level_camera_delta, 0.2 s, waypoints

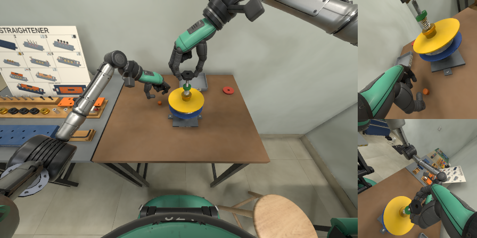R 28 226 343, 0 100 -1, -98 0 -17, 35, tips 15 23 124, 23 73 125, 6 72 125, -10 42 56, -22 42 51. L -93 396 425, 6 100 2, -92 7 -39, 17, tips 17 -24 107, 17 -70 107, 6 -43 74, -10 -41 66, -22 -39 59. Base. Head 0 45. Camera 1267, 0 80 60, 100 0 0

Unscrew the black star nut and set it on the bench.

R500485500500500500485t501513497i499493499m500494499r500500500l501499501 L500500500500500500501t500500500i500500500m500500499r500500500l500500501 B500500500 E500500
